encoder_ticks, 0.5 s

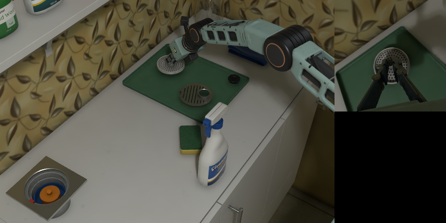R joints 13 76 -2 42 1 24 4, 858 -206 47, 59 -16 -79, -29 -96 -2, 12. Torso joints 427. Base. Camera -2 780 1078, 48 -53 -70, -75 -66 -1
2193,2914,2021,2529,2062,2319,2089,12,427,0,0,2048

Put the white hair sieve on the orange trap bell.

2156,2770,2040,2693,2057,2301,2072,0,427,0,0,2048
